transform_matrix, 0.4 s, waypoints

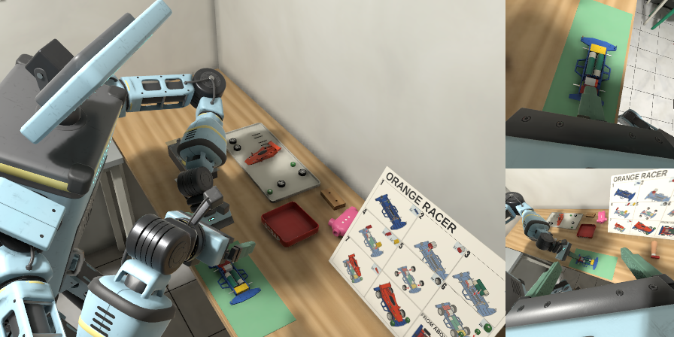R 435 -228 370, 35 71 -61, 85 -51 -10, 110. L 401 15 35, 31 -48 -82, -84 -55 0, 0. Base. Camera 517 -883 1039, -3 78 -62, 100 2 -2
right matrix: 0.383 0.853 0.355 0.435 0.487 -0.512 0.708 -0.228 0.785 -0.098 -0.611 0.370; gripper: 0.110
left matrix: 0.448 -0.837 0.314 0.401 -0.683 -0.547 -0.484 0.015 0.577 0.003 -0.817 0.035; gripper: 0.000
base: 0.000 0.000 0.000

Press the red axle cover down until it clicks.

right matrix: 0.382 0.853 0.355 0.435 0.486 -0.512 0.708 -0.228 0.786 -0.098 -0.611 0.371
left matrix: 0.447 -0.837 0.315 0.404 -0.683 -0.547 -0.485 0.010 0.578 0.002 -0.816 0.029; gripper: 0.001
